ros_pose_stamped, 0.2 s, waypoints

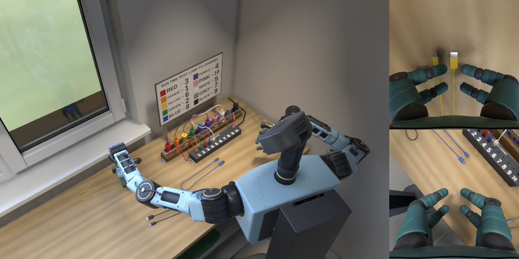R 408 -145 167, 16 47 -87, 94 -33 0, 21, tips 19 -18 131, 19 19 131, -19 19 131, -19 -18 131. L 551 493 16, 0 0 -100, -100 -8 0, 20, tips 19 18 109, 19 -18 109, -19 -18 109, -19 18 109. Base. Camera -456 485 1294, 67 -23 -70, -34 -94 -2
right_pose: {position: {x: 0.4082, y: -0.1449, z: 0.1665}, orientation: {x: -0.789, y: -0.557, z: -0.211, w: 0.151}}
right_gripper: {position: 0.0209}
right_thumb: {thumb_x: 0.0185, thumb_y: -0.0182, thumb_z: 0.1313}
right_index: {index_x: 0.0186, index_y: 0.0189, index_z: 0.1311}
right_middle: {middle_x: -0.0186, middle_y: 0.0190, middle_z: 0.1306}
right_ring: {ring_x: -0.0186, ring_y: -0.0185, ring_z: 0.1308}
left_pose: {position: {x: 0.5515, y: 0.4926, z: 0.0164}, orientation: {x: 0.735, y: -0.678, z: 0.000, w: 0.000}}
left_gripper: {position: 0.0199}
left_thumb: {thumb_x: 0.0186, thumb_y: 0.0179, thumb_z: 0.1093}
left_index: {index_x: 0.0186, index_y: -0.0181, index_z: 0.1092}
left_middle: {middle_x: -0.0186, middle_y: -0.0183, middle_z: 0.1092}
left_ring: {ring_x: -0.0186, ring_y: 0.0181, ring_z: 0.1091}
base: {forward: 0.0000, left: 0.0000, turn_left: 0.000}

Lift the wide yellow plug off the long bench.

right_pose: {position: {x: 0.4084, y: -0.1450, z: 0.1664}, orientation: {x: -0.789, y: -0.557, z: -0.211, w: 0.151}}
right_gripper: {position: 0.0208}
right_index: {index_x: 0.0186, index_y: 0.0188, index_z: 0.1311}
left_pose: {position: {x: 0.5522, y: 0.4911, z: -0.0026}, orientation: {x: 0.735, y: -0.678, z: 0.000, w: 0.000}}
left_gripper: {position: 0.0195}
left_thumb: {thumb_x: 0.0186, thumb_y: 0.0173, thumb_z: 0.1092}
left_index: {index_x: 0.0186, index_y: -0.0182, index_z: 0.1091}
left_middle: {middle_x: -0.0186, middle_y: -0.0183, middle_z: 0.1091}
left_ring: {ring_x: -0.0186, ring_y: 0.0174, ring_z: 0.1091}
